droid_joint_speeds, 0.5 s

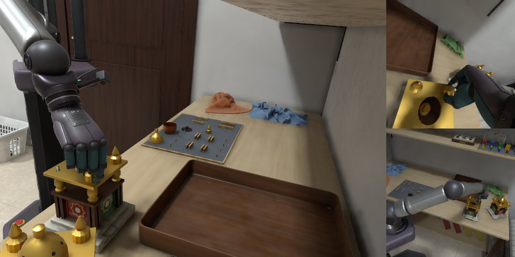R joints 25 64 42 64 -41 29 0, 759 -7 169, 0 0 -100, 97 26 0, 13, tips 15 27 125, 16 65 126, 7 44 70, -10 40 63, -22 41 56. Torso joints 735. Camera 1263 -113 472, -77 52 -37, 54 84 8

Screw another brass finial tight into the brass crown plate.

[0.00, 0.00, 0.00, 0.00, 0.00, 0.00, 0.00, 0.96, -0.030, 0.018, -0.002, 0.031, -0.016, -0.001, 0.000, 0.000, 0.000, 0.000, 0.000, 0.000, 0.000, 0.000, 0.000, 0.000]
